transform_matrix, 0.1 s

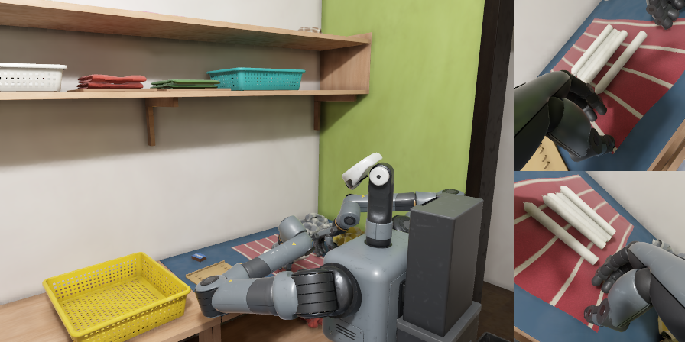R 441 -305 30, 1 0 -100, 100 -7 1, 30, tips 17 24 124, 26 70 125, 6 70 125, -15 70 121. L 462 -97 35, 0 1 -100, -89 46 0, 31, tips 17 -23 123, 26 -71 124, 6 -71 124, -15 -71 121. Base. Camera -389 834 663, 72 -67 -20, -69 -73 -2
right matrix: 0.073 0.997 0.013 0.441 0.997 -0.073 -0.001 -0.305 0.000 0.013 -1.000 0.030; gripper: 0.030; thumb: 0.017 0.024 0.124; index: 0.026 0.070 0.125; middle: 0.006 0.070 0.125; ring: -0.015 0.070 0.121
left matrix: -0.456 -0.890 0.002 0.462 -0.890 0.456 0.006 -0.097 -0.006 0.001 -1.000 0.035; gripper: 0.031; thumb: 0.017 -0.023 0.123; index: 0.026 -0.071 0.124; middle: 0.006 -0.071 0.124; ring: -0.015 -0.071 0.121
base: 0.000 0.000 0.000

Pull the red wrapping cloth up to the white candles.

right matrix: 0.073 0.997 0.013 0.441 0.997 -0.073 -0.001 -0.305 0.000 0.013 -1.000 0.027; gripper: 0.031; thumb: 0.017 0.023 0.124; index: 0.025 0.071 0.125; middle: 0.006 0.071 0.125; ring: -0.014 0.071 0.121
left matrix: -0.456 -0.890 0.002 0.463 -0.890 0.456 0.006 -0.098 -0.006 0.001 -1.000 0.031; index: 0.025 -0.071 0.124; ring: -0.015 -0.072 0.121
